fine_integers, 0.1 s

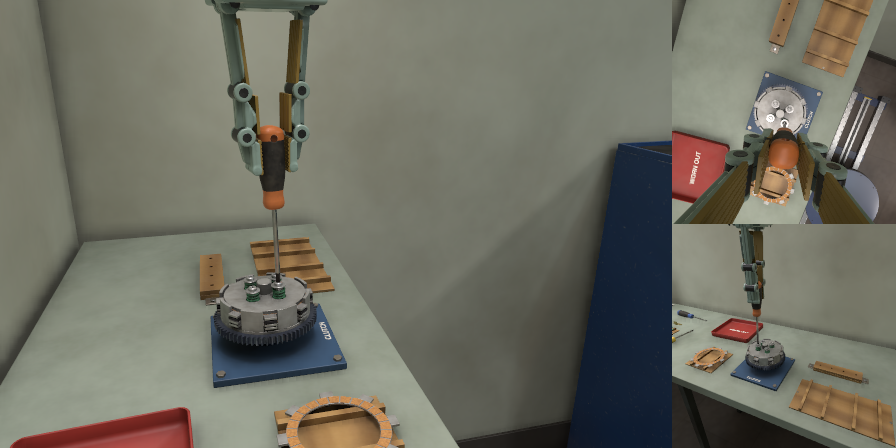R 777 -13 272, 1 0 -100, -63 -78 0, 31. Base. Camera 429 524 395, 42 -85 -32, -90 -44 0
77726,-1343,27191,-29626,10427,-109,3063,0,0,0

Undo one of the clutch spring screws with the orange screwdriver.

77703,-1189,26991,-30985,5064,-102,2135,-2,-3,1
